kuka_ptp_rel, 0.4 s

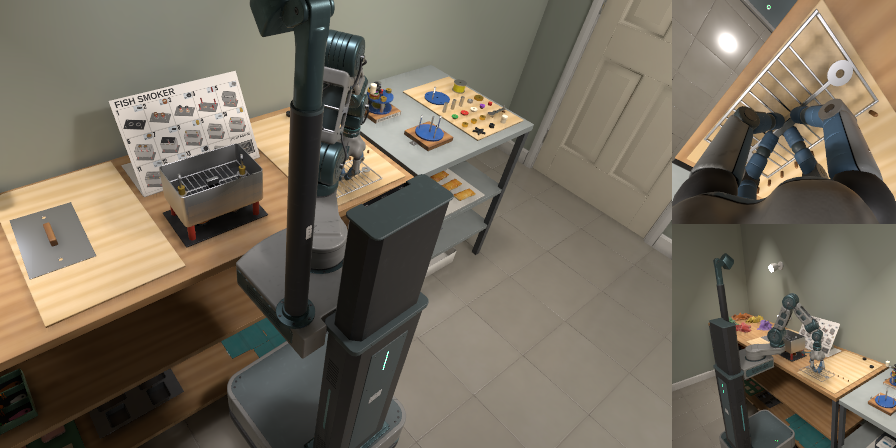R joints 36 23 17 132 0 32 -56, 342 -346 57, -1 0 -100, 100 -5 -1, 6, tips 0 -12 157, 25 0 156, 0 13 157, -24 0 156. Torso joints 593. Base. Camera -591 599 1063, 52 -52 -68, -64 -76 9

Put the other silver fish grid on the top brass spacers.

PTP_REL {A1 -2.19, A2 0.19, A3 -6.36, A4 2.45, A5 0.00, A6 3.90, A7 1.99}
GRIP(0.0)
